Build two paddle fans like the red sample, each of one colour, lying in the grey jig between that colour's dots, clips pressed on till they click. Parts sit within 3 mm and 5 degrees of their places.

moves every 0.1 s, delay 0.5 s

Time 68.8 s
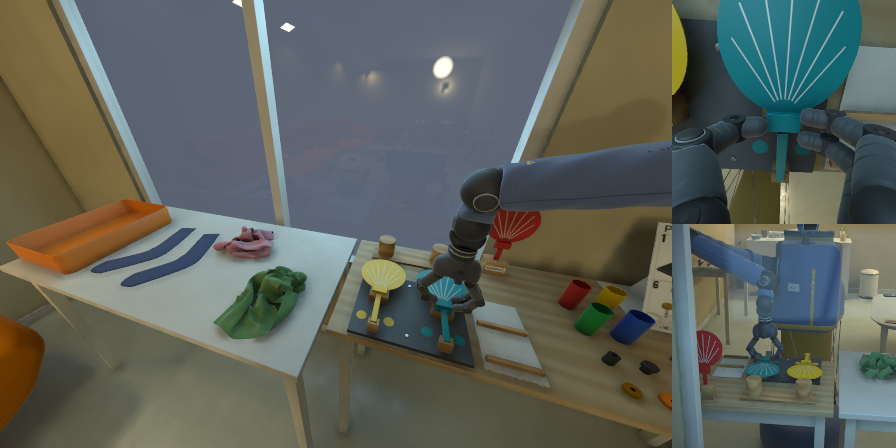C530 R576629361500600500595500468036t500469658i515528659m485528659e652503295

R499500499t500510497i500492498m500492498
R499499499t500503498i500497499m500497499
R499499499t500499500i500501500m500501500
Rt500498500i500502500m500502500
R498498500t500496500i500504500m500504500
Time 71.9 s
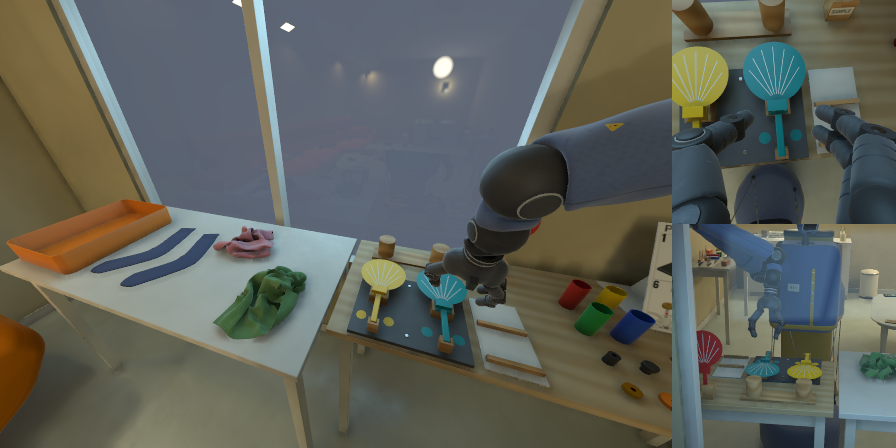C530 R574601350522588542589500454080t500448677i515551678m485550678e643474281

hold
hold
hold
hold
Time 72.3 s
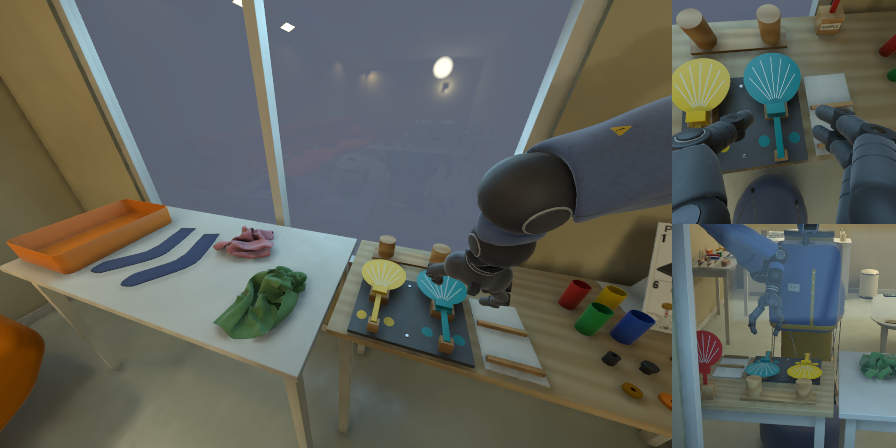C530 R574599348526584548588500453080t500448677i515551678m485550678e639470281

hold
hold
hold
hold
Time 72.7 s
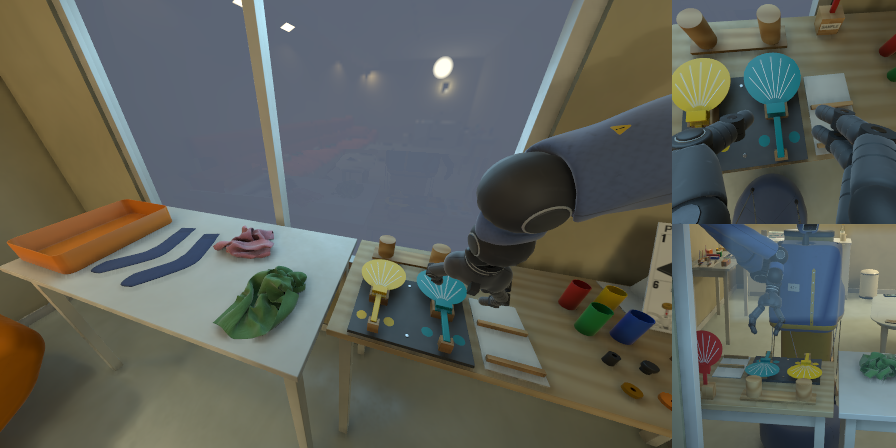C530 R574599348526584548588500453080t500448677i515551678m485550678e638469281

hold
hold
hold
hold
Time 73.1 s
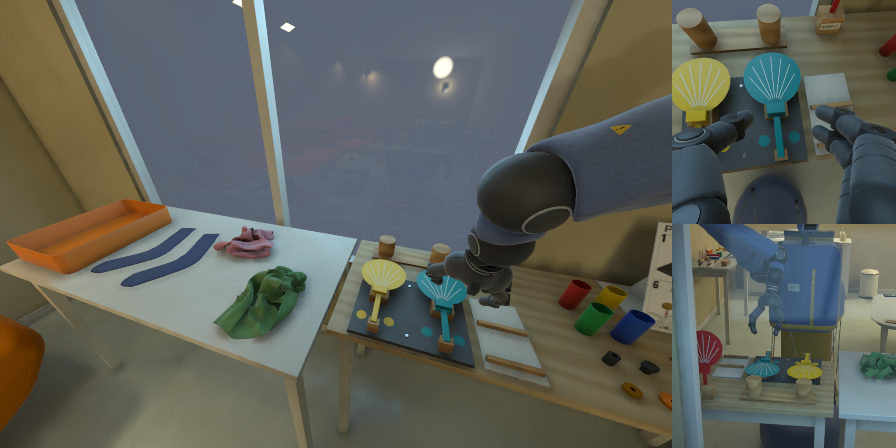C530 R574599348526584548588500453080t500448677i515551678m485550678e638469281

hold
hold
hold
hold
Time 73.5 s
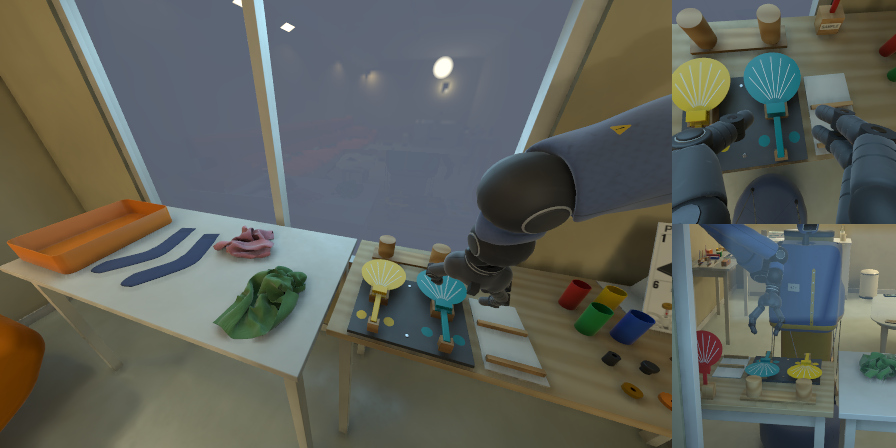C530 R574599348526584548588500453080t500448677i515551678m485550678e638469281

done
